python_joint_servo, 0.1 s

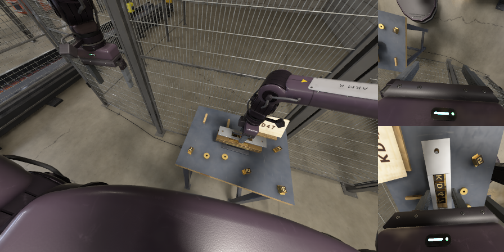R joints 106 38 -117 104 -71 8 71, 471 -175 108, -1 0 -100, -99 13 1, 52. L joints -21 137 27 99 -80 42 123, 462 355 337, 0 0 -100, 0 100 0, 110. Torso joints 772. Base. Camera 127 14 622, 56 11 -82, 19 -98 0
right.servo_j([1.852, 0.670, -2.041, 1.812, -1.237, 0.147, 1.244])
right.gripper.move(0.052)
left.servo_j([-0.363, 2.389, 0.471, 1.725, -1.390, 0.734, 2.144])
left.gripper.move(0.110)
torso.move(0.772)
base.move(0.000, 0.000, 0.000)

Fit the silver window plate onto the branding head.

right.servo_j([1.847, 0.671, -2.042, 1.811, -1.234, 0.142, 1.243])
right.gripper.move(0.042)
left.servo_j([-0.361, 2.387, 0.471, 1.728, -1.391, 0.732, 2.145])
